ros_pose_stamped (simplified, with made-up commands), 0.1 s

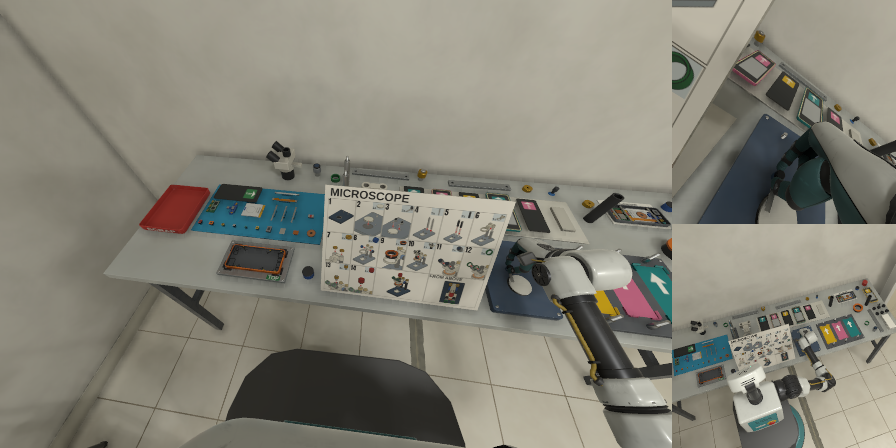R 466 -441 48, 3 3 -100, 100 -7 3, 3, tips 15 33 124, 16 57 126, 7 45 63, -10 43 56, -22 42 51. Base. Camera 92 3 658, 61 7 -79, 10 -99 -1
pose: {position: {x: 0.4663, y: -0.4408, z: 0.0476}, orientation: {x: -0.731, y: -0.682, z: -0.023, w: 0.002}}
gripper: {position: 0.0027}
thumb: {thumb_x: 0.0150, thumb_y: 0.0332, thumb_z: 0.1241}
index: {index_x: 0.0159, index_y: 0.0569, index_z: 0.1256}
middle: {middle_x: 0.0067, middle_y: 0.0448, middle_z: 0.0630}
ring: {ring_x: -0.0100, ring_y: 0.0433, ring_z: 0.0556}
little: {little_x: -0.0219, little_y: 0.0418, little_z: 0.0510}
base: {forward: 0.0000, left: 0.0000, turn_left: 0.000}

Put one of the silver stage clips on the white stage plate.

pose: {position: {x: 0.4659, y: -0.4406, z: 0.0487}, orientation: {x: -0.731, y: -0.682, z: -0.023, w: 0.002}}
gripper: {position: 0.0000}
thumb: {thumb_x: 0.0158, thumb_y: 0.0414, thumb_z: 0.1219}
index: {index_x: 0.0169, index_y: 0.0492, index_z: 0.1232}
middle: {middle_x: 0.0066, middle_y: 0.0448, middle_z: 0.0630}
ring: {ring_x: -0.0101, ring_y: 0.0435, ring_z: 0.0553}
little: {little_x: -0.0215, little_y: 0.0418, little_z: 0.0511}
